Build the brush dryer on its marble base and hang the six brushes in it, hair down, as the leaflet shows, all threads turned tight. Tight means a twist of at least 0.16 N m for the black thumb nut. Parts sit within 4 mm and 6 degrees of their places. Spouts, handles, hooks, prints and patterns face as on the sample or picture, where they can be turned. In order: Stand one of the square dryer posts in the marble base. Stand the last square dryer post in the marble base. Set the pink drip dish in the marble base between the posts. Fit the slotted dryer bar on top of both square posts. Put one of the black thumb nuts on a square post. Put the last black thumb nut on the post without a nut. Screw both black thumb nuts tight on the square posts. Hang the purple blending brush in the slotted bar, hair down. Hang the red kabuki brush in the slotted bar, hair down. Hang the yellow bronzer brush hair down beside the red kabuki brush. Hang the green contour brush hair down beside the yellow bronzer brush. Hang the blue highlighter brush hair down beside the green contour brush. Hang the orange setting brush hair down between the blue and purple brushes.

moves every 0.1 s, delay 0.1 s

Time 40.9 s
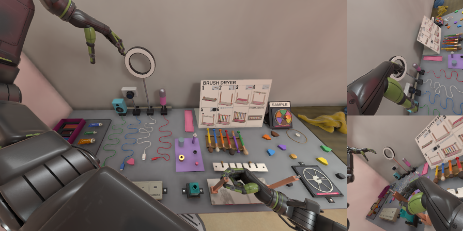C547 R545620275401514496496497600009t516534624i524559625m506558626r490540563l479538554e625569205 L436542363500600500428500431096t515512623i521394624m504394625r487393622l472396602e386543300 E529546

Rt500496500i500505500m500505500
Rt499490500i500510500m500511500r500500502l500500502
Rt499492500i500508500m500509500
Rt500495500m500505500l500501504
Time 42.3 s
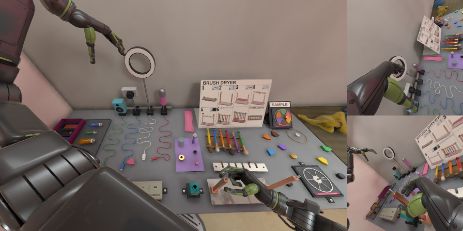C547 R545620275401514496496496600031t515524624i524569625m506570626r491540566l479539560e625570205 L436542363500600500428500431096t515512623i521394624m504394625r487393622l472396602e386543300 E529546

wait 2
Lr500501500
Li501500500m501500500r500518501l500505503
Li502500500r501547490l503533506
Li502500500m502500500r502562461l507560489
Lr502543450l507556460
Lr501516458l502528455
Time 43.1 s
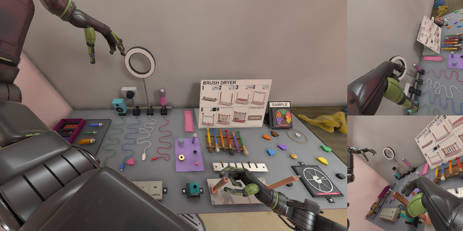C547 R545620275401514496496496600031t515524624i524569625m506570626r491540566l479539560e625570205 L436542363500600500428500431096t515512623i523395624m505394625r488443609l476432607e386543300 E529546

Lr501502481
Ll501500492
R501499499 L501500498t500496501i500506501m500505500r500501498l501500496
R509498499 L504511497502501498500t500488501i500514501m500512500
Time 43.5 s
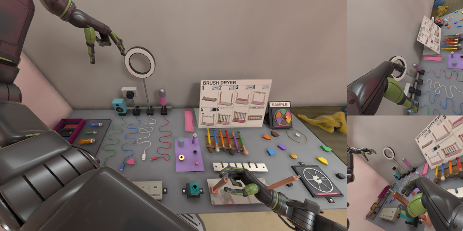C547 R545620275401514496496496600031t515524624i524569625m506570626r491540566l479539560e625570205 L436542363500600500428500431096t515512623i523395624m506394625r490460567l479461563e386543300 E529546

R517496499 L508525496504503495500t500488501m500512500r500500499
R522489504499502499500 L512538495505505492500t500494500i501504500m500505500l500500499
R523481511498505497500 L515545495506506491500t500496500i501502500m500504500
R513472520497509494500 L516549496506506491500t500493501i500504500m500504500r500500499l500500499
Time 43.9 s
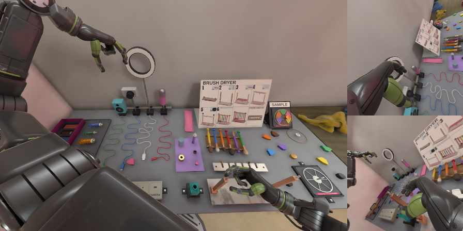C547 R552617277401515498498497600031t515524625i524569625m506570626r491540566l479539560e626564202 L440555362509599506425510435079t515500624i524407625m506405625r490460566l479461560e383559296 E529546

R499464527496513492500 L517549496506507491500t500498500i500502500m500503500r500499500e496542481
R490460532496515490500 L518549498505507491500e497535480
R488459532495515490500 L519549500504507492500r500500501
R494461527495515490500 L520548501504507493500i500499500
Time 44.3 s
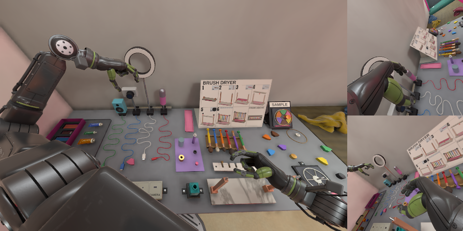C547 R552602290405528515517502599031t515524624i524569625m506570626r491540566l479539560e627558200 L449577361523597512421526445073t515497624i524410626m506409625r490459566l478461559e382575289 E529546

R504464521494514488500 L521548502503507494500
R518467511494513487500e499475494 L523547503503507494500
R530470502494512486500e498470482 L524545506503507495500
R540474494493511486500e495476475 L527542509502508496500
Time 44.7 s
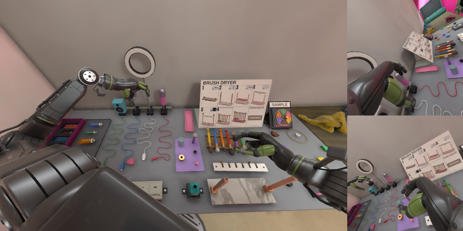C547 R556588298416546530537506593031t515524624i524569625m506570626r491540566l479539560e626547197 L459598363533593513418535455074t515498624i524409626m506409625r490460567l478461559e384582287 E529546

R545475491493510486500e495483469 L530539513501508497500
R544479489493508487500e495493472 L531535515500507500500e517506527
R541480489494507487500 L531529515500507503500e527522527
R541482485494507489500 L535525515501508505500e537531528
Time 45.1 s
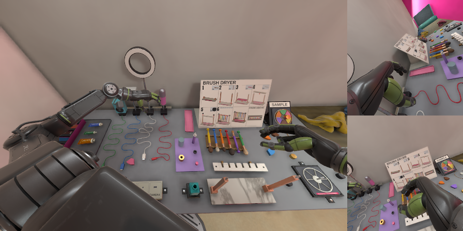C547 R573580295431563535549506587031t515524624i524569625m506570626r491540566l479539560e625543188 L470613368537592509415538464074t515498624i524409626m506409625r490460567l478461559e388583295 E529546

R543483479495507490500 L541524515501509508500e544528531
R543487472497505493500 L545523515501510510500
R541491466498503496500 L547523514501511511500
R540495462499502498500 L547523513502512512500
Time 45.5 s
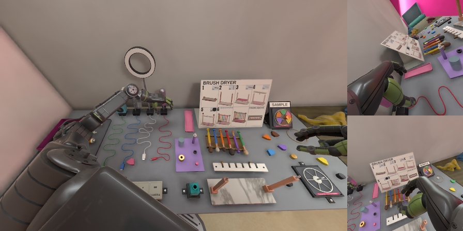C547 R593573285444575536558505581031t515524624i524569625m506570626r491540566l479539560e620550171 L489626375526596505406526478074t515498624i524409626m506409625r490460567l478461559e413596312 E529546

R538496460500502498500 L547522513502511512500
R536496460 L545522513502510511500
R536496460499500500500e484525478 L542522512501510510500
R536497460497499500500e487521484 L538522510501509509500
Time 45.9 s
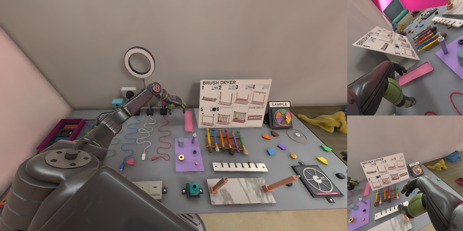C547 R610572268447576537560504580031t515524625i524569625m506570626r491540566l479539560e612562158 L508636382509599504401510495074t515498624i524409626m506409625r490460567l478461559e438596323 E529546

R535497460496499500500e490515489 L533522507501506507500
R531497463496498500500e493510493 L524520503501504504500
R524496470497498500500 L514514501
R514497481498499500500 L506508501501500500500
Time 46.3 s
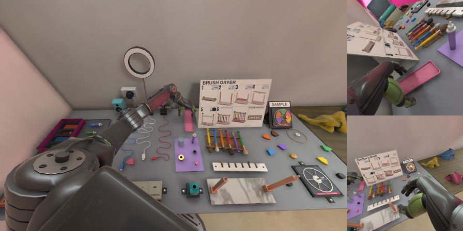C547 R623571253445577533559507581031t515524625i524569625m506570626r491540566l479539560e608567155 L520645384501600504400501504074t515498624i524409626m506409625r490460567l478461559e452593326 E529546

R504498492
hold
hold
hold
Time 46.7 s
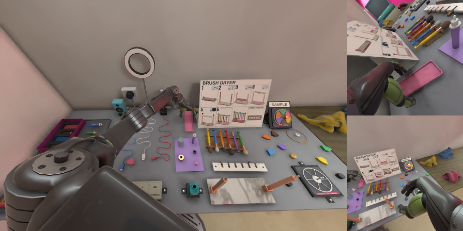C547 R627571248445577531558509581031t515524625i524569625m506570626r491540566l479539560e608568155 L522647385501600505400500504074t515498624i524409626m506409625r490460567l478461559e455594326 E529546

hold
R499499500 L499499499
hold
R498499501 L498500500
R497498501
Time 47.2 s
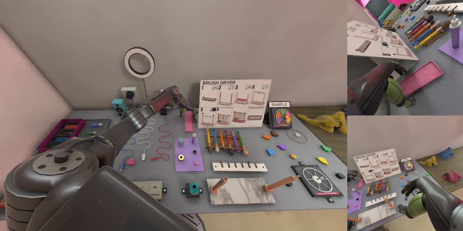C547 R627571249445578531558509581031t515524624i524569625m506570626r491540566l479539560e608568155 L522647385501600505400500504074t515498624i524409626m506409625r490460567l478461559e454594326 E529546

L498499500
hold
hold
hold
L504504498
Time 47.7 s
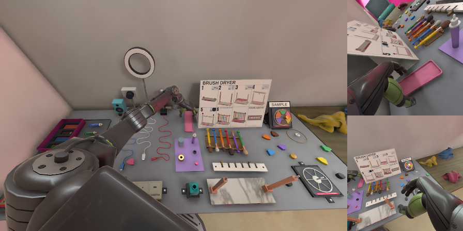C547 R627571249445578531558509581031t515524624i524569625m506570626r491540566l479539560e608568155 L521647385501600505400500504074t515498624i524409626m506409625r490460567l478461559e454594326 E529546

L508509497500501500500
L508513498
L505514499500501500500
L501512499
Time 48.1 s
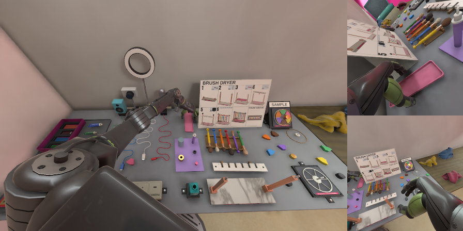C547 R627571249445578531558509581031t515524625i524569625m506570626r491540566l479539560e608568155 L525652385500600505400500505074t515498624i524409626m506409625r490460567l478461559e458594325 E529546

L499508499
hold
L499500499
hold
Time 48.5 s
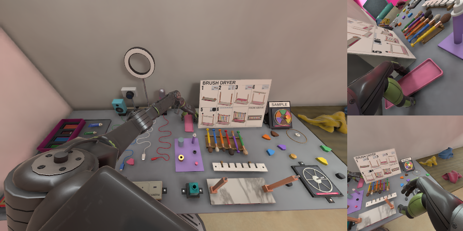C547 R626571249445578531558509581031t515524624i524569625m506570626r491540566l479539560e608568155 L525655385501600505400500505074t515498624i524409626m506409625r490460567l478461559e461594325 E529546

hold
Lt500495500i500504500m500505500
L499499500500501500500
Lt500495500i500504500m500505500
L499499500500499500500t500495500i500504500m500505500
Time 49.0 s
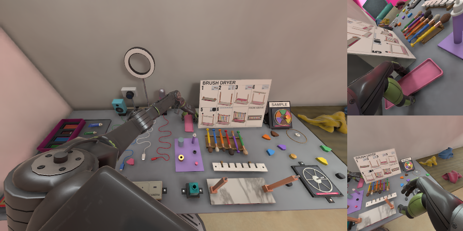C547 R626571249445578531558509581031t515524624i524569625m506570626r491540566l479539560e608568155 L525655385500600505400500506065t515493624i524413626m506414625r490460567l478461559e461594325 E529546

Lt500495500i500505500m500505500
L498499499t500495500i500505500m500505500
Lt500495500i500505500m500505500
Lt500501500i500505500m501500500
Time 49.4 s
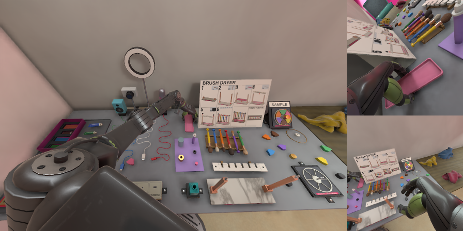C547 R626571249445578531558509581031t515524624i524569625m506570626r491540566l479539560e608568155 L525655385500600505400500505056t515489624i524418626m506419625r490460567l478461559e461594325 E529546

Lt500499500i500501500m500501500
Lt500493500i500501500m500503500r500500499
Lt500487499i499503500m500505499r500500497l501500497
Lt500485499i499505500m500506499
L498498500i499506499r500500497
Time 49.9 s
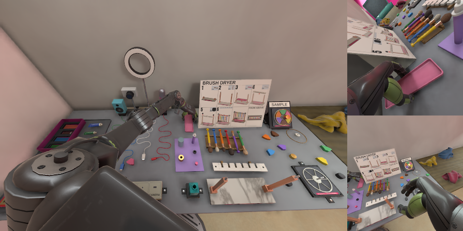C547 R626571249445578531558509581031t515524625i524569625m506570626r491540566l479539560e608568155 L525655385500600505400500505055t515488624i524419626m506419626r490460565l479461559e461594325 E529546

L495492500i500508499m500508498r500500497l501499498
L492486500r500500497l501499498
L488480500r500500497l500500498
L487476498r500500497l500500498
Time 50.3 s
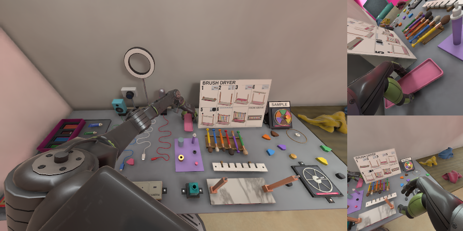C547 R626571249445578531558509581031t515524625i524569625m506570626r491540566l479539560e608568155 L523652385500600505400500505053t515488625i524420625m506420625r490460561l479460555e456594325 E529546

L487472493498502500500
L488469485497506500500t501486499r500499497l500499498
L491467475496510500500
L495467467495514499500
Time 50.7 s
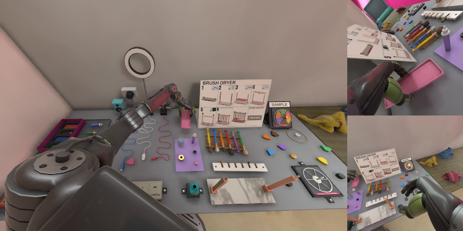C547 R627571249445578531558509581031t515524625i524569625m506570626r491540566l479539560e608568155 L518639380500600503401500511053t515488625i524420625m506420625r490460558l479460552e447594325 E529546

L501467461495517499500i499506499r499499499l500499499
L508469459495518498500
L517472459495518497500e505496503
L524475460496519496500t502486498r500498499
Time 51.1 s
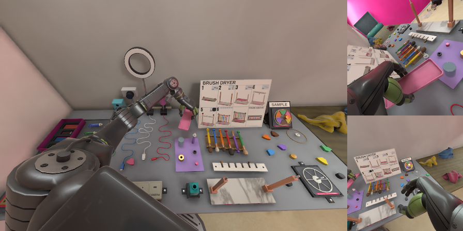C547 R627571249445578531558509581031t515524625i524569625m506570626r491540566l479539560e608568155 L520627363502600496406503535053t515488625i524420625m506420625r490459557l478459551e445593326 E529546

L530480461497519495500
L535485462498518495500
L538493462500518496500
L539500464501517497500
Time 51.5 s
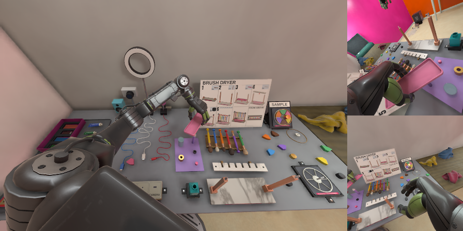C547 R627571249445578531558509581031t515524625i524569625m506570626r491540566l479539560e608568155 L534619346506599492420510559053t516488624i524420625m506420625r490457556l478458551e456593326 E529546

L540507466502517497500
R498499500 L540512466503516497500
L540515467504516498500
L540515467505516498500
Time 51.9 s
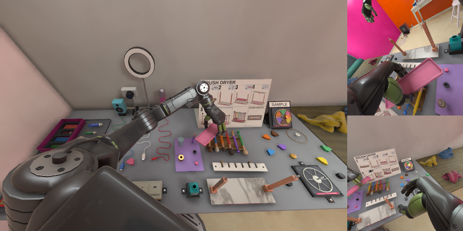C547 R626571249445578531558509581031t515524625i524569625m506570626r491540566l479539560e608568155 L549622333508599493435510576053t516488624i524420625m506420625r490457556l478458551e468594324 E529546

L538515466504516498500t499486499
L535515464504516498500
L529515459504516499500e534496483
L521515454503516500500e526494487
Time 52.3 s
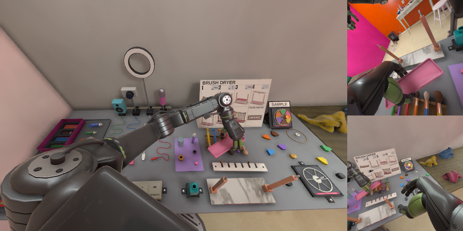C547 R626571249445578531558509581031t515524625i524569625m506570626r491540566l479539560e608568155 L566630319508600498456506589053t515488624i524420625m506420625r490457556l478458551e485593317 E529546

L512514451503515500500e517493493
L505514449502515500500e512493495
L501514449501514501500e513492495
L500514449501513502500e516491493
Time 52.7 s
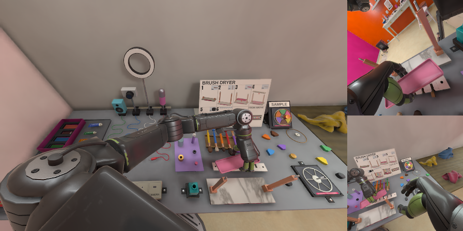C547 R626571249445578531558509581031t515524624i524569625m506570626r491540566l479539560e608568155 L573637298507600500478501598053t515488625i524420625m506420625r490457556l478458551e493590314 E529546

L499515455501512501500e517492492
L499516463501510501500e515498488
L499515478501506501500e511503488
L499511490500503500500e506504491
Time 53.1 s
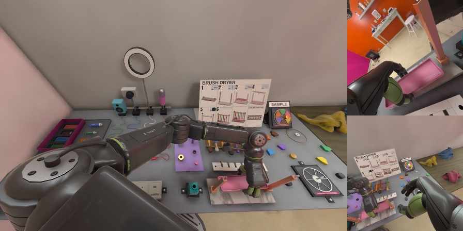C547 R626571249445578531558509581031t515524625i524569625m506570626r491540566l479539560e608568155 L573644279504600501496499600053t515488625i524420625m506420625r490457556l478458551e499587310 E529546

L498506497
hold
hold
Lt502486498i500506500
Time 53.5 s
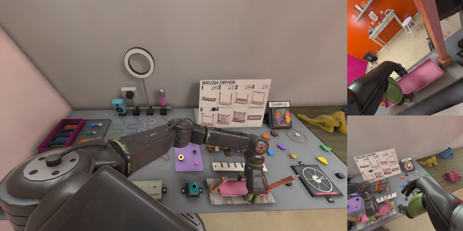C547 R626571249445578531558509581031t515524625i524569625m506570626r491540566l479539560e608568155 L572648276504600501499499600053t515488625i524420625m506420625r490457556l478458551e501589308 E529546

hold
hold
hold
L498500499
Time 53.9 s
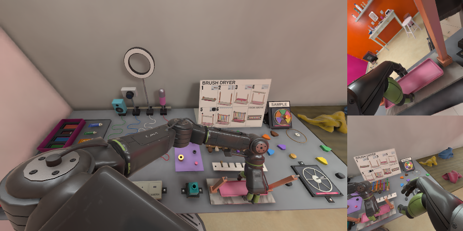C547 R626571249445578531558509581031t515524624i524569625m506570626r491540566l479539560e608568155 L573648276504600501499499600053t516488624i524419625m506420625r490457556l478458551e501589308 E529546

L498501499
L497502499
L497503499
L497504498
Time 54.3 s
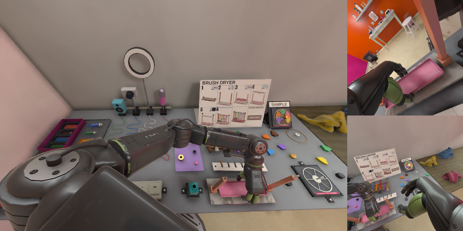C547 R626571249445578531558509581031t515524625i524569625m506570626r491540566l479539560e608568155 L572650276504600501499499600053t516488624i524419625m506420625r490457556l478458551e500590308 E529546

L497504498t499486498
L497504499
L498503500
hold
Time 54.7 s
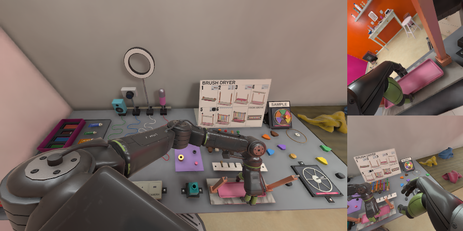C547 R626571249445578531558509581031t515524624i524569625m506570626r491540566l479539560e608568155 L571652276504600501499499600053t515488624i524420625m506420625r490457556l478458551e500591308 E529546

L499499499
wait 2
Lt501489499i499505499m500505499
Lt500496500i500502500m500502500
Lt500501500i500499500m500499500
Lt500503500i500497500m500497500
Lt500505500i500495500m500495500
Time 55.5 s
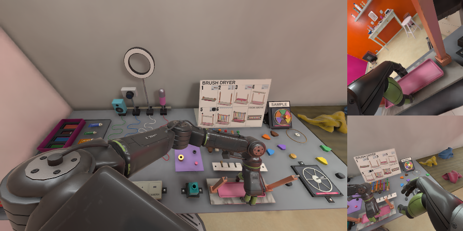C547 R626571249445578531558509581031t515524624i524569625m506570626r491540566l479539560e608568155 L572652276504600501499499600057t515490624i524418625m507418625r490457556l478458551e500591307 E529546

Lt500508500i500492500m500492500r500502503l500501501
Lt500505500i500494500m500494500r500503504l501502505
Lr500500505l500501504
R498499500500501500500t500495500i500506500m500506500 L499498500r500501503l500501503
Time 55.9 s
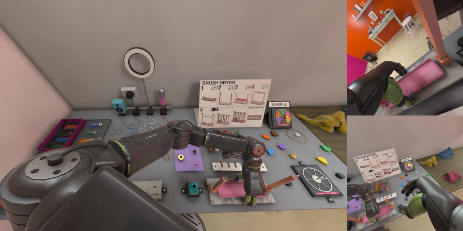C547 R626571249445578531558509581031t515524625i524569625m506570626r491540566l479539560e608568155 L572652276504600501499499600071t515496624i524411625m507411625r490459560l478460555e500591307 E529546

R496503506498505500500t500488500i500513500m500513500 L498490499r500500502l500500502
R494507513496509500500 L498481499r500500502
R492511519494513501500t500492500 L493472504500498500500r500500502l501500502
R491513522494517501500 L488466510499495501500t500499500r500500502
